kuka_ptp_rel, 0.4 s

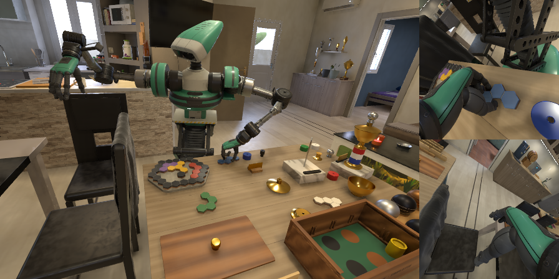R joints -17 92 55 101 90 -83 13, 465 -452 370, 0 0 -100, 100 0 0, 96, tips 15 -12 123, 21 106 124, 4 106 125, -13 107 122, -28 104 102. L joints 61 75 -79 119 108 -63 -82, 319 200 18, 1 0 -100, 39 92 0, 19, tips 15 -24 125, 15 -72 125, 7 -43 74, -10 -40 66, -22 -39 60. Torso joints 237. Base. Camera 1247 59 551, -91 3 -41, 1 100 5

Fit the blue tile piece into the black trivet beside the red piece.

L: GRIP(0.0)
L: SET_thumb({thumb_x -0.4, thumb_y -7.5, thumb_z -1.7})
L: SET_index({index_x 0.3, index_y 6.6, index_z -1.4})
L: SET_ring({ring_x 0.0, ring_y 0.0, ring_z -1.0})
